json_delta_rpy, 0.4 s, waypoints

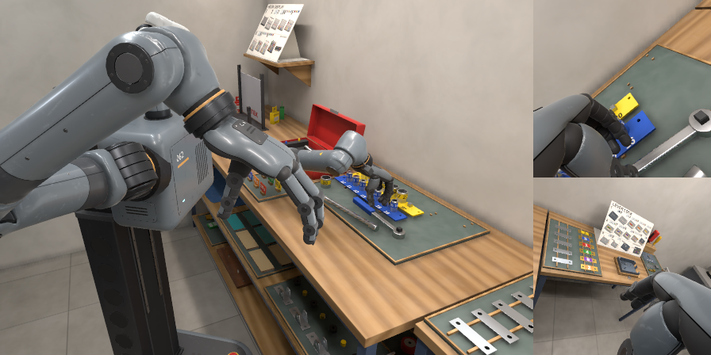R 423 -399 1198, 0 0 -100, 100 0 0, 96, tips 17 -13 122, 29 106 123, 6 107 125, -18 107 121. L 602 285 874, 0 0 -100, -81 -58 0, 23, tips 16 -27 124, 25 -66 125, 6 -67 124, -13 -41 66. Base. Camera 530 -813 1453, -23 88 -42, 97 24 -2

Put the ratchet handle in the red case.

{"right": {"position": {"x": -0.4, "y": 0.6, "z": 0.6}, "rotation": {"roll": 0.1, "pitch": -0.2, "yaw": 0.2}}, "left": {"position": {"x": 2.4, "y": -4.7, "z": -0.1}, "rotation": {"roll": -0.2, "pitch": -0.2, "yaw": 0.0}, "thumb": {"thumb_x": 0.1, "thumb_y": 0.0, "thumb_z": 0.0}, "index": {"index_x": 0.0, "index_y": 0.1, "index_z": 0.0}, "middle": {"middle_x": 0.0, "middle_y": 0.8, "middle_z": -0.1}, "ring": {"ring_x": -0.1, "ring_y": 0.0, "ring_z": 0.1}}}
